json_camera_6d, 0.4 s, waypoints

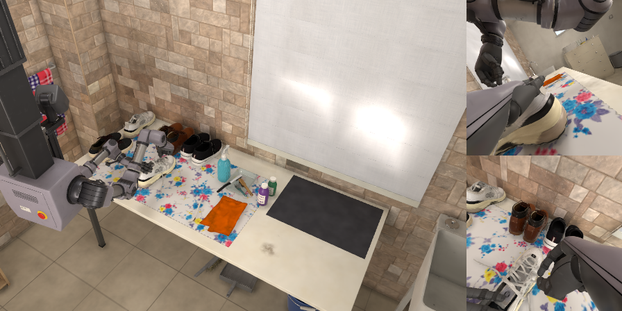R -416 1 2208, -30 75 59, 52 -40 76, 0, tips 15 39 123, 21 54 123, 5 44 72, -11 40 64, -27 37 58. L -562 131 2239, 38 87 32, -84 18 51, 29, tips 55 -104 74, 30 -143 97, 5 -153 102, -20 -145 97, -44 -121 86. Base. Camera 2333, 2 -77 -64
{"right": {"position": [-0.416, 0.001, 2.208], "rotation": [-0.804, -0.530, 0.268, 0.515, -0.398, 0.759], "gripper": 0.000, "thumb": [0.015, 0.039, 0.123], "index": [0.021, 0.054, 0.123], "middle": [0.005, 0.044, 0.072], "ring": [-0.011, 0.040, 0.064], "little": [-0.027, 0.037, 0.058]}, "left": {"position": [-0.562, 0.131, 2.239], "rotation": [-0.383, 0.465, -0.798, -0.843, 0.177, 0.508], "gripper": 0.029, "thumb": [0.055, -0.104, 0.074], "index": [0.030, -0.143, 0.097], "middle": [0.005, -0.153, 0.102], "ring": [-0.020, -0.145, 0.097], "little": [-0.044, -0.121, 0.086]}, "base": [0.000, 0.000, 0.000]}

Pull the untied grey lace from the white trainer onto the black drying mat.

{"right": {"position": [-0.417, 0.002, 2.209], "rotation": [-0.839, -0.493, 0.232, 0.464, -0.423, 0.778], "gripper": 0.003, "thumb": [0.015, 0.034, 0.124], "index": [0.021, 0.059, 0.125], "middle": [0.005, 0.044, 0.075], "ring": [-0.011, 0.040, 0.066], "little": [-0.027, 0.037, 0.060]}, "left": {"position": [-0.568, 0.145, 2.246], "rotation": [-0.359, 0.449, -0.818, -0.872, 0.152, 0.466], "gripper": 0.014, "thumb": [0.051, -0.105, 0.074], "index": [0.028, -0.132, 0.108], "middle": [0.005, -0.153, 0.103], "ring": [-0.019, -0.141, 0.102], "little": [-0.043, -0.118, 0.089]}, "base": [0.000, 0.000, 0.000]}
